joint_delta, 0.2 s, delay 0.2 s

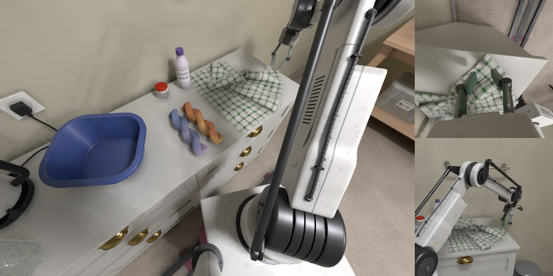R joints 27 49 115 4 101 -160, 715 -331 875, -14 16 -98, -73 -68 0, 35. Torso joints 225. Camera 47 186 1386, 51 -11 -86, -21 -98 0

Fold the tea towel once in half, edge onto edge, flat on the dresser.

R509532532504516498498
